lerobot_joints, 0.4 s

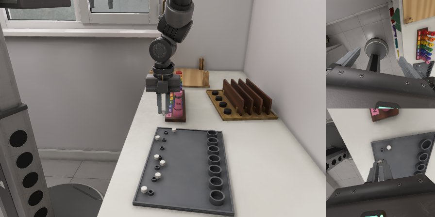R joints 28 89 -91 120 -30 -28 77, 176 -510 110, 0 0 -100, 47 -88 0, 14. L joints 133 -8 -134 106 -32 29 -157, 457 10 418, 0 0 -100, 0 -100 0, 110. Torso joints 908. Camera -478 -911 473, 77 47 -42, 52 -85 0
{"right_j1.pos": 27.6, "right_j2.pos": 88.8, "right_j3.pos": -90.7, "right_j4.pos": 119.9, "right_j5.pos": -30.4, "right_j6.pos": -27.5, "right_j7.pos": 77.1, "right_grip.pos": 13, "left_j1.pos": 132.9, "left_j2.pos": -7.9, "left_j3.pos": -133.6, "left_j4.pos": 106.4, "left_j5.pos": -32.2, "left_j6.pos": 29.1, "left_j7.pos": -157.5, "left_grip.pos": 100, "t1.pos": 907.6}

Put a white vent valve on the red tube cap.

{"right_j1.pos": 44.4, "right_j2.pos": 81.7, "right_j3.pos": -84.5, "right_j4.pos": 122.1, "right_j5.pos": -57.6, "right_j6.pos": -25.3, "right_j7.pos": 94.6, "right_grip.pos": 0, "left_j1.pos": 132.7, "left_j2.pos": -8.0, "left_j3.pos": -133.7, "left_j4.pos": 106.3, "left_j5.pos": -32.2, "left_j6.pos": 28.9, "left_j7.pos": -157.5, "left_grip.pos": 100, "t1.pos": 908.9}
